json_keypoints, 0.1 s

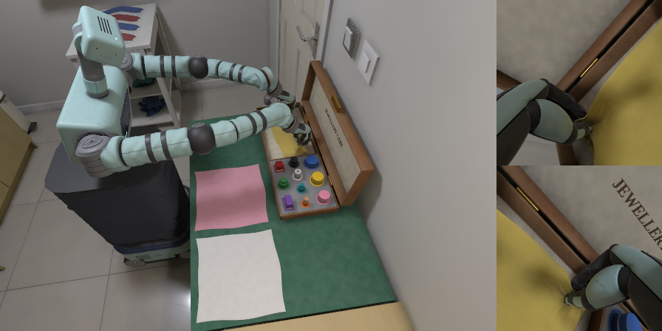R 784 -97 37, 0 0 -100, 100 0 0, 1, tips 11 29 105, 17 41 105, 2 45 106. L 767 85 35, 0 0 -100, -100 0 0, 0, tips 13 -36 103, 17 -47 105, 3 -48 103. Base. Camera 535 -813 883, 3 60 -80, 99 -13 -7
{"right": {"points": [784.0, -96.5, 157.0, 773.8, -96.7, 36.9, 794.5, -96.6, 37.0], "thumb": [10.6, 29.4, 105.4], "index": [17.1, 40.9, 105.0], "middle": [2.4, 44.5, 106.0]}, "left": {"points": [766.9, 84.4, 155.3, 757.0, 84.6, 35.3, 777.0, 84.6, 35.3], "thumb": [12.7, -35.6, 103.2], "index": [17.4, -46.8, 105.3], "middle": [3.3, -48.4, 103.4]}, "base": [0.0, 0.0, 0.000]}

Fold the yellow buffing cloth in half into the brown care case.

{"right": {"points": [784.9, -96.2, 157.4, 775.1, -96.4, 37.4, 795.1, -96.4, 37.4], "thumb": [13.1, 33.9, 102.4], "index": [17.6, 44.9, 104.5], "middle": [3.3, 49.6, 105.0]}, "left": {"points": [768.8, 84.2, 155.9, 758.8, 84.4, 35.9, 779.1, 84.4, 35.9], "thumb": [13.2, -32.1, 102.7], "index": [17.3, -48.8, 104.3], "middle": [3.3, -55.0, 104.9]}}
